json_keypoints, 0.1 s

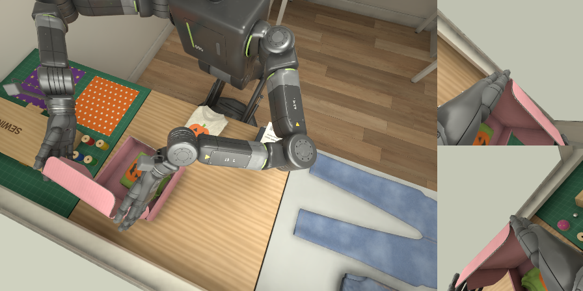R 650 -56 274, 27 93 -26, 81 -37 -46, 29, tips 55 104 74, 27 143 97, 4 153 102, -18 142 101, -40 122 86. L 646 79 274, 45 -85 -26, -72 -52 46, 29, tips 55 -104 74, 27 -143 97, 5 -153 102, -18 -145 97, -39 -122 86. Base. Camera 565 353 779, -30 -21 -93, -54 84 -1
{"right": {"points": [617.7, -167.3, 305.2, 630.5, -47.2, 285.0, 670.4, -65.4, 262.4], "thumb": [55.2, 103.8, 74.0], "index": [26.8, 143.0, 97.1], "middle": [4.4, 153.2, 102.2], "ring": [-17.7, 141.8, 100.7], "little": [-39.6, 121.9, 85.7]}, "left": {"points": [591.2, 181.2, 304.9, 628.0, 66.0, 285.3, 663.2, 91.6, 262.5], "thumb": [55.2, -104.0, 74.1], "index": [26.9, -143.3, 96.7], "middle": [4.6, -153.0, 102.0], "ring": [-17.6, -144.7, 97.1], "little": [-38.8, -122.4, 85.9]}, "base": [0.0, 0.0, 0.000]}

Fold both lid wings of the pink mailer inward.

{"right": {"points": [616.2, -163.0, 305.3, 630.9, -42.9, 286.1, 670.8, -61.7, 263.2], "thumb": [55.8, 103.8, 74.1], "index": [26.9, 143.5, 96.7], "middle": [3.9, 153.1, 101.6], "ring": [-17.7, 140.8, 101.7], "little": [-38.8, 121.8, 86.4]}, "left": {"points": [585.0, 170.2, 304.0, 624.9, 56.0, 285.2, 659.1, 82.1, 262.4], "thumb": [56.1, -104.3, 73.7], "middle": [4.5, -153.0, 101.9], "ring": [-17.5, -144.7, 97.1], "little": [-38.8, -120.0, 88.5]}}
